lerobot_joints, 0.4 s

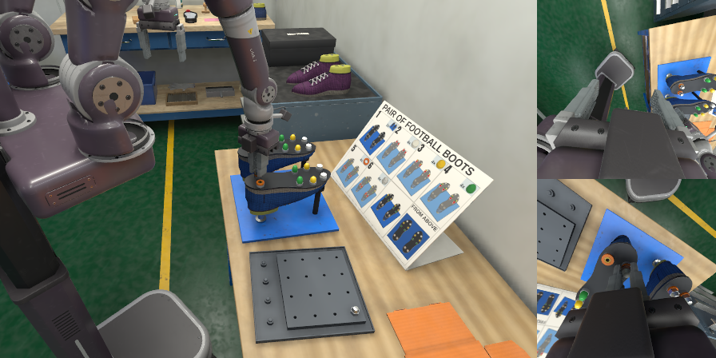R joints 8 14 63 85 0 19 167, 379 -233 182, 0 0 -100, -9 100 0, 16. L joints -9 18 -8 129 0 41 44, 370 138 391, 0 0 -100, 57 -82 0, 94. Torso joints 889. Base. Camera -140 -749 724, 58 53 -62, 69 -72 3
{"right_j1.pos": 7.7, "right_j2.pos": 13.6, "right_j3.pos": 62.8, "right_j4.pos": 84.6, "right_j5.pos": -0.1, "right_j6.pos": 18.9, "right_j7.pos": 167.2, "right_grip.pos": 17, "left_j1.pos": -9.2, "left_j2.pos": 17.6, "left_j3.pos": -8.2, "left_j4.pos": 129.2, "left_j5.pos": 0.0, "left_j6.pos": 41.3, "left_j7.pos": 44.1, "left_grip.pos": 100, "t1.pos": 889.4, "forward.pos": 0.0, "left.pos": 0.0, "turn_left.pos": 0.0}

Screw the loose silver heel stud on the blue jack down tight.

{"right_j1.pos": 7.7, "right_j2.pos": 13.9, "right_j3.pos": 62.8, "right_j4.pos": 84.4, "right_j5.pos": -0.1, "right_j6.pos": 19.0, "right_j7.pos": 167.2, "right_grip.pos": 27, "left_j1.pos": -9.2, "left_j2.pos": 17.7, "left_j3.pos": -8.2, "left_j4.pos": 129.2, "left_j5.pos": 0.0, "left_j6.pos": 41.3, "left_j7.pos": 44.1, "left_grip.pos": 100, "t1.pos": 889.3, "forward.pos": 0.1, "left.pos": 0.0, "turn_left.pos": 0.0}
